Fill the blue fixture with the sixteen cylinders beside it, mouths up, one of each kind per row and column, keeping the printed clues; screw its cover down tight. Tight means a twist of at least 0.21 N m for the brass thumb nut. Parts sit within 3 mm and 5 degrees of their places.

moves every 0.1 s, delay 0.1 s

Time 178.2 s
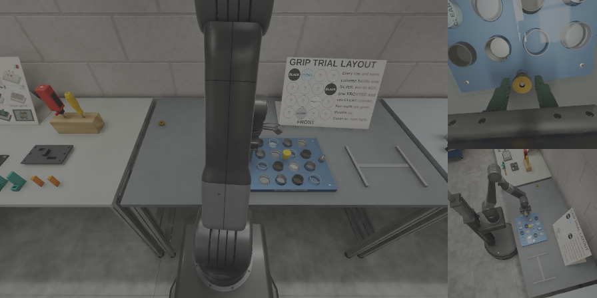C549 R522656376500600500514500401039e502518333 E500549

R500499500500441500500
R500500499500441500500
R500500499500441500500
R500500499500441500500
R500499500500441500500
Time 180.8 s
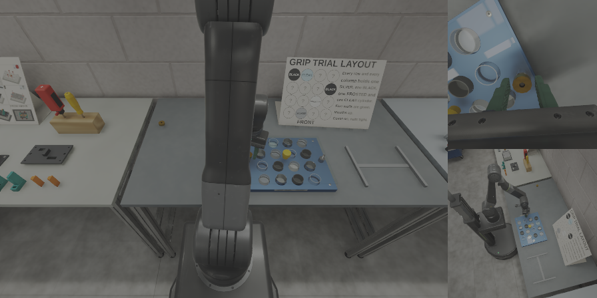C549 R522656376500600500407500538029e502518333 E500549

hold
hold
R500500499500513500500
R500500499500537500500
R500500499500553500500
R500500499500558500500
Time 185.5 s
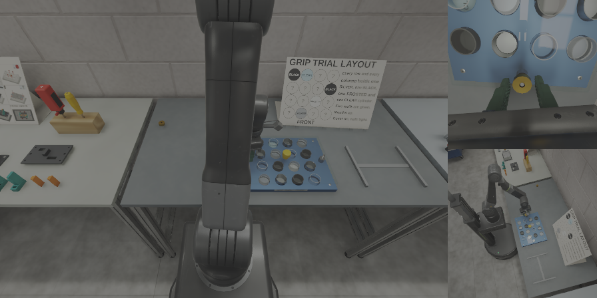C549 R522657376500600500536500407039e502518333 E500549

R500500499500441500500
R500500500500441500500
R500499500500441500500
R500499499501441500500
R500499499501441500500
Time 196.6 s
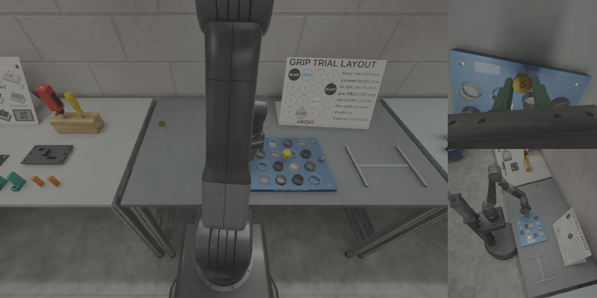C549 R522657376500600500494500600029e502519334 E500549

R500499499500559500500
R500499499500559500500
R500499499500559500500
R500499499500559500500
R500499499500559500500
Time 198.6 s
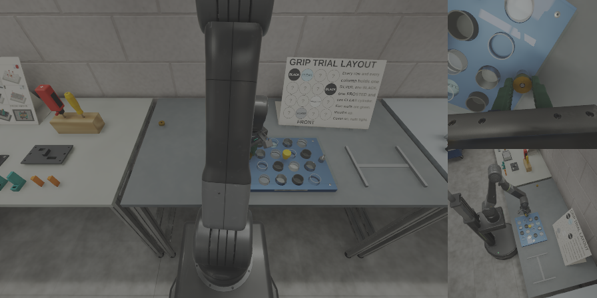C549 R522657376500600500403500475029e502519334 E500549

R500499499500512500500
hold
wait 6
R500499499500500500510
hold
hold
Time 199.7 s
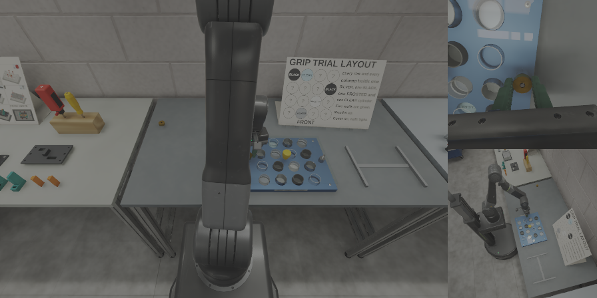C549 R522657376500600500401500485039e502519334 E500549

R500499499
R500499499500487500500
R500499499500465500500
R500500499500449500500
R500500499500444500500
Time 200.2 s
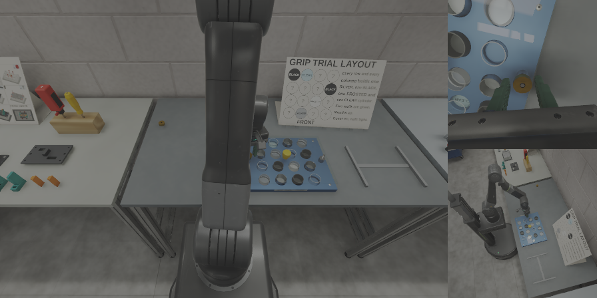C549 R522657376500600500412500453039e502519334 E500549

R499500499500443500500
R499499500500443500500
R500499500500443500500
R500499499500443500500
R500500499500443500500
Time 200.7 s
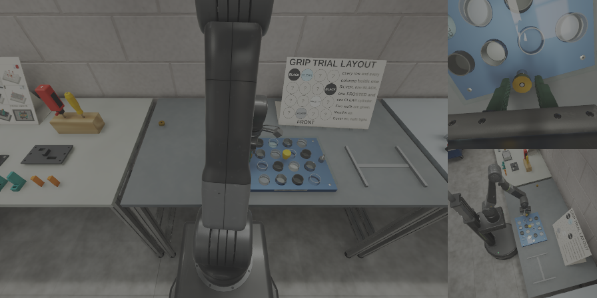C549 R522657376500600500510500400039e502519334 E500549

R500500499500443500500
R500500499500443500500
R500499499500443500500
R500499500500443500500
R500499500500443500500
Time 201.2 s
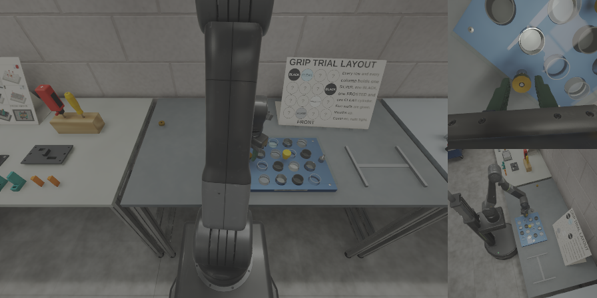C549 R522657376500600500587500452039e502519334 E500549

R500500499500443500500
R500500499500443500500
R500500499500443500500
R499499499500443500500
R499499499500443500500
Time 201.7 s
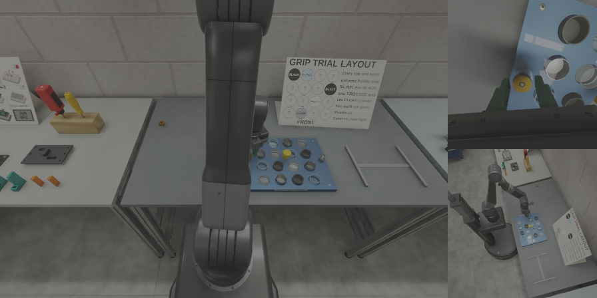C549 R522657376500600500584500554039e502519334 E500549

R500499500501443500500
R500500500501443500500
R500500499500443500500
R500500499500455499500
R500499499500478500500
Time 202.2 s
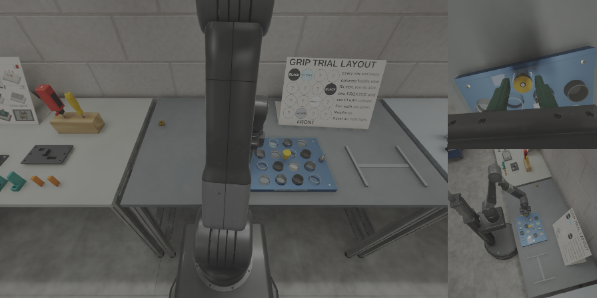C549 R522657376500600500496500600039e502519334 E500549

hold
hold
R500500500
R500500500501500500461
hold
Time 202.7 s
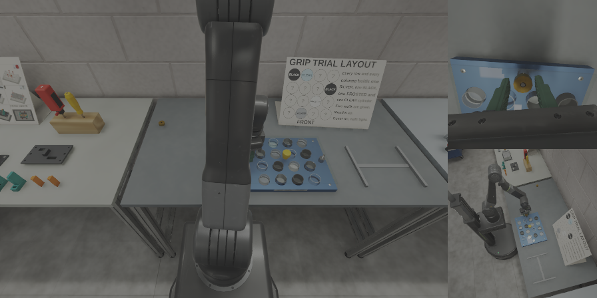C549 R522657376499600500485500599039e502519334 E500549

hold
hold
hold
hold
R500499498499513500500
R500499498499534500500
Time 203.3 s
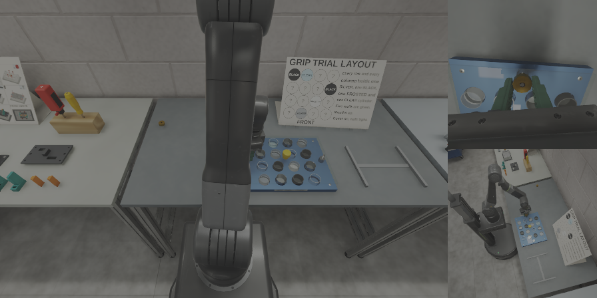C549 R522657376499600501499499600028e502519334 E500549

R500499499499548500500
R500499499499553500500
R500499499500554500500
R500499499500554500500
R500499499500553500500
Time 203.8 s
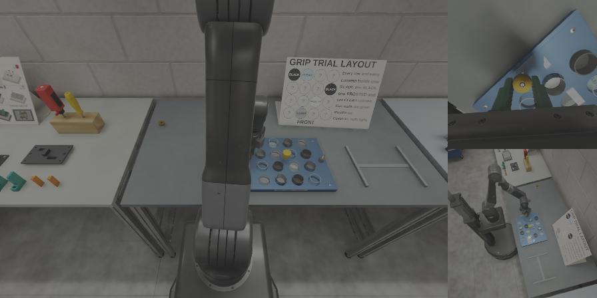C549 R522657376500600500577500564028e502519334 E500549

R500499499500553500500
R500499499500554501500
R500499499500554501500
R500500499500554500500
R500500499500554500500
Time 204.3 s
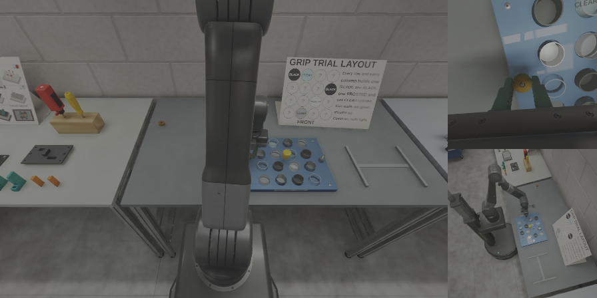C549 R522657376500600500595500469028e502519334 E500549

R500500499500554501500
R500500499500553501500
R500500499500553500500
R500500499500554500500
R500499499500546500500
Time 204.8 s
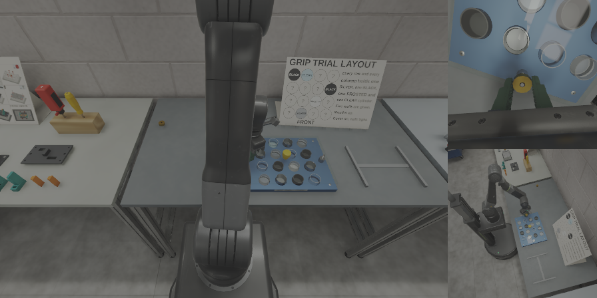C549 R522657376500600500524500403028e502519334 E500549

R500499499500532500500
R500499499500523500500
R500499499500521500500
R500499499500521500500
R500499498500521500500
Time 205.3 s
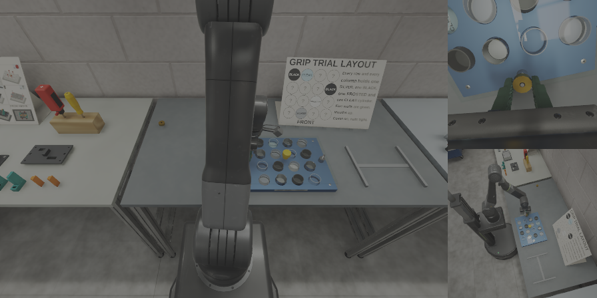C549 R522657376500600500473500404028e502519334 E500549

R500499498500521500500
R500499498500521500500
R500499498500516500500
R500500499500508500500
hold
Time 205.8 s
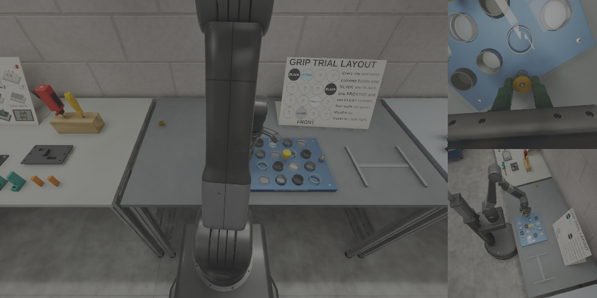C549 R522657376500600500450500413029e502519334 E500549

hold
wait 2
R500500499500506500500
R500500499500513500500
R500500499500515500500
R500499499500514500500
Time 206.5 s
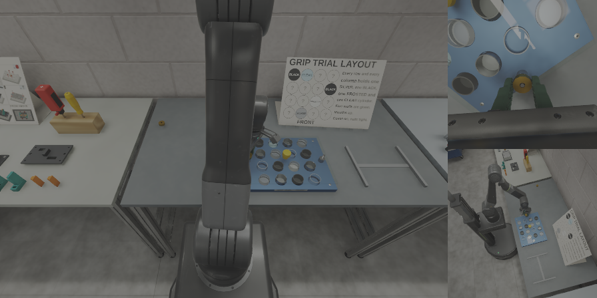C549 R522657376500600500440500420028e502519334 E500549

R500499499500509500500
hold
hold
R499499499500501500518
hold
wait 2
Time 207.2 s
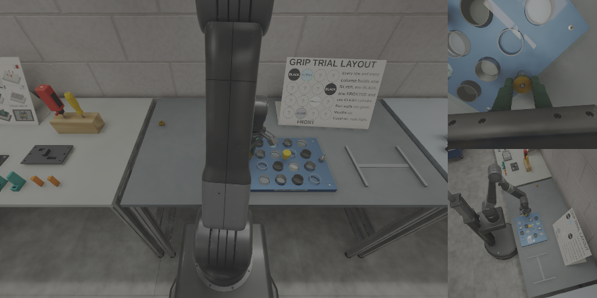C549 R522657376500600500433500426028e502519334 E500549

hold
hold
R500499500
R499491500500495500500
R495484502500489500500
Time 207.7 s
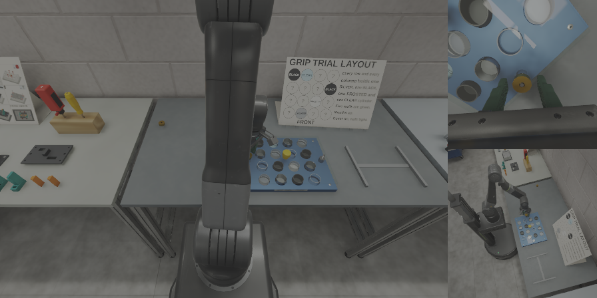C549 R522656376500600500434500425046e501518332 E500549

R482485510500480500500
R468491519500473500500
R459497524500474500500
R456500525500478500500
R455501526500477500500
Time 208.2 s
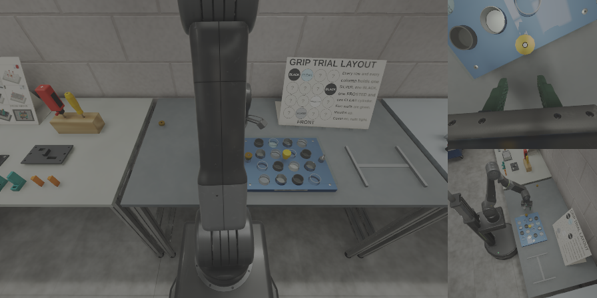C549 R505652386500600500471500404046e493518333 E500549

R455501526500473501500
R456501527500471501500
R456501527500471501500
R455501526501471501500
R455501526501471501500
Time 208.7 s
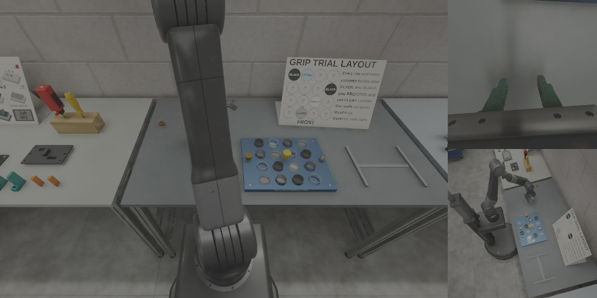C549 R481652401500600500523500403046e482523341 E500549

R456501526500471500500
R456501526500472500500
R456501526500472501500
R456501526500471501500
R456501526501471501500
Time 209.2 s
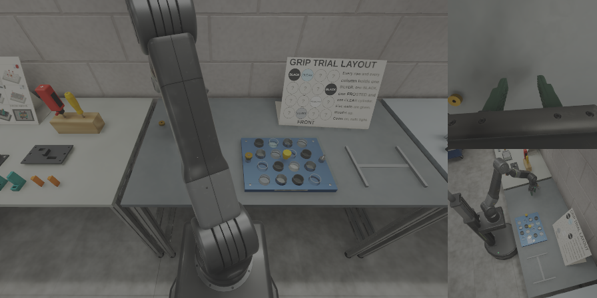C549 R457653416500600499571499429046e470532349 E500549

R455501526501472500500
R456501526500475500500
R456502526500477501500
R457503526501477501500
R460504524501476500500
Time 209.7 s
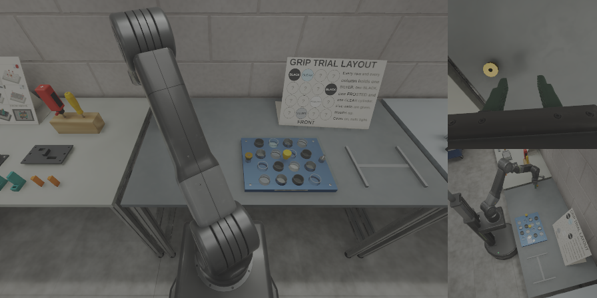C549 R430655432500600500597500474046e457545357 E500549

R472507516500476500500
R485509509500479501500
R495506503500487501500
R499501500
hold
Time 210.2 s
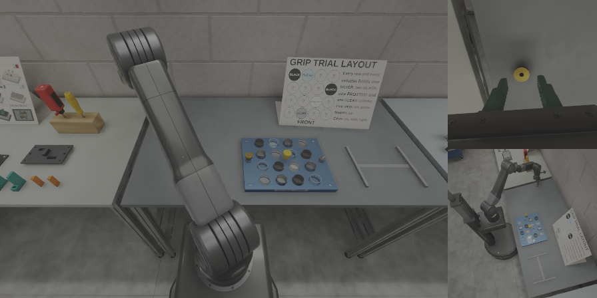C549 R424658436500600499600500500046e452552361 E500549

hold
hold
hold
R502499500
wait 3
R501509498
R500519498
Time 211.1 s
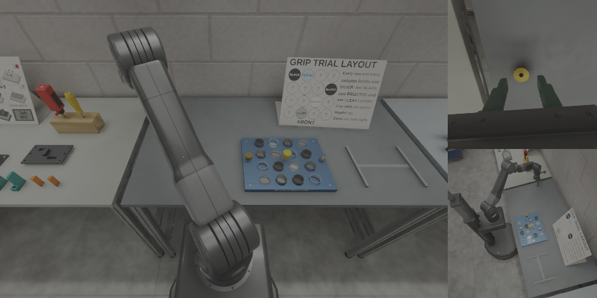C549 R424658436500600500600500499046e452553362 E500549

R500523499
R500519500501499500500
R501511499
R500503499
hold
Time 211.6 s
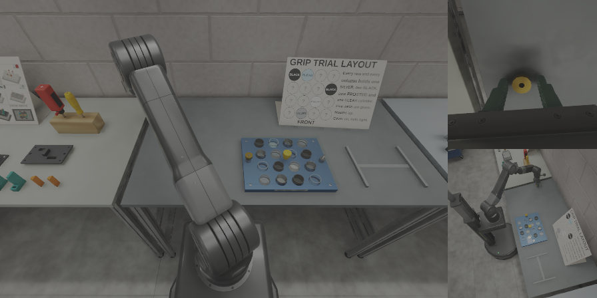C549 R424668436500600500600500500046e450557364 E500549

R501499499
R501499499500500500460
R501499499500500500460
R501499499500500501460
hold
R501498499500501500471
hold
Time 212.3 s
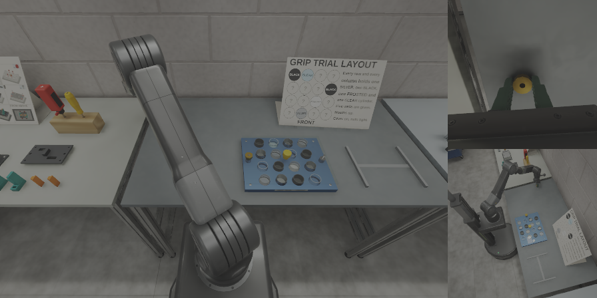C549 R424668436500600500600500500029e450557364 E500549

R501496499500499500500
R502483499500497500500
R506467498500496500500
R516457494501493500500
R528458489500491500500
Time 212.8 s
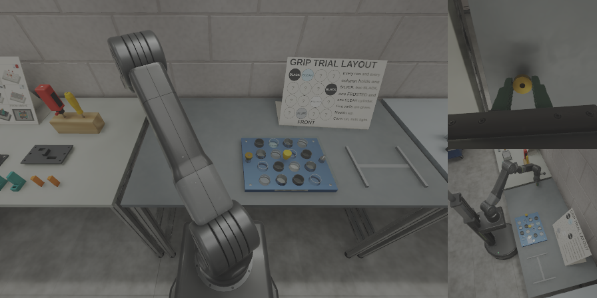C549 R426659435500600500600500504029e454549360 E500549

R540468486500491500500
R548481484500491500500
R552491482500491500500
R553496481499492499500
R553498481499493499500
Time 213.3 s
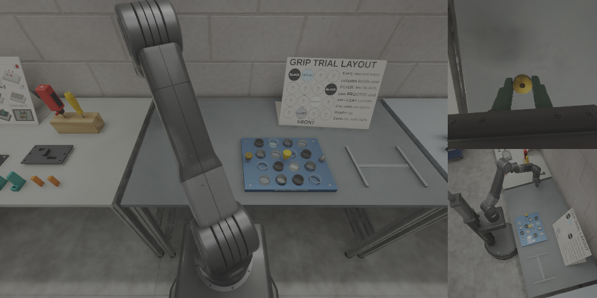C549 R449647427499600501598500521029e468535352 E500549

R553499481500493500500
R553499480500492500500
R553499481500492499500
R553499481500492499500
R553499481500493500500
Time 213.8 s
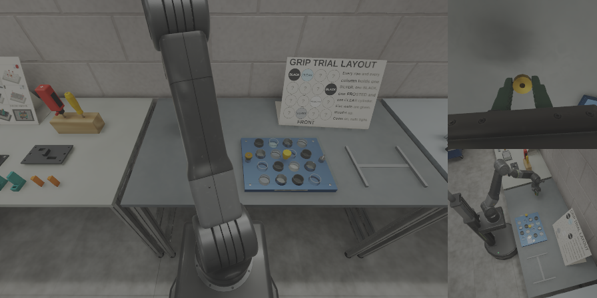C549 R480647416500600500593500537029e482527346 E500549

R553499481500493500500
R553499481500492499500
R553499481500492499500
R552499481500493499500
R552499481500493499500
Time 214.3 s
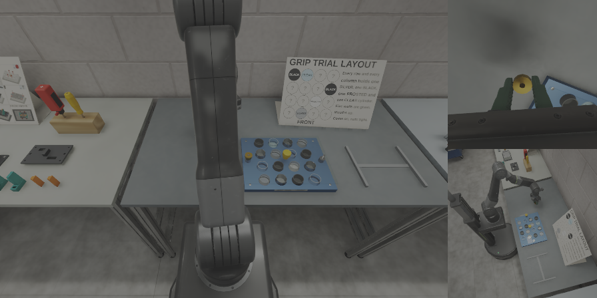C549 R506647407500600500587500548029e495523342 E500549

R553500481500492500500
R553500481500492500500
R552499481500492499500
R552498481500492499500
R552499481499493499500
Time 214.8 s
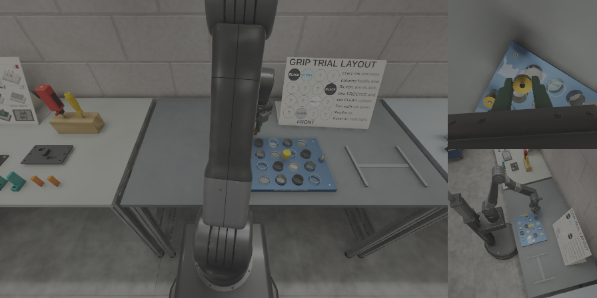C549 R537647396499600501578500562029e508522339 E500549

R553499481499493499500
R552499482500492499500
R552499482500492499500
R552499481500493499500
R552500481500493500500
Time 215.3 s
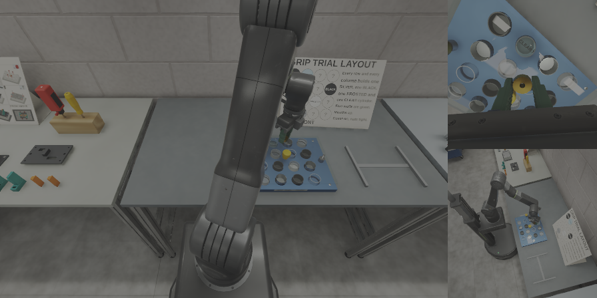C549 R563647387500600500570500572029e522523337 E500549

R552500481500493500500
R552501482500494499500
R549504482500494499500
R539510486500493499500
R526514490500493499500
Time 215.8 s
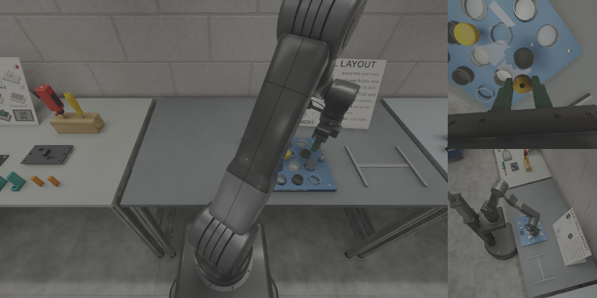C549 R592650377499600500559500581029e537528336 E500549

R512509495500495499500
hold
R499499499
hold
hold
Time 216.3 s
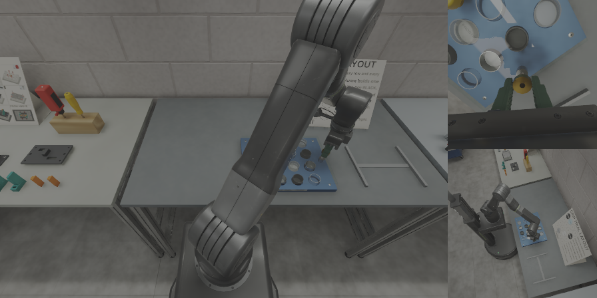C549 R595652376500600500555500583029e540530337 E500549

hold
R498499499
R497499500
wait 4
R500500499
R500502498
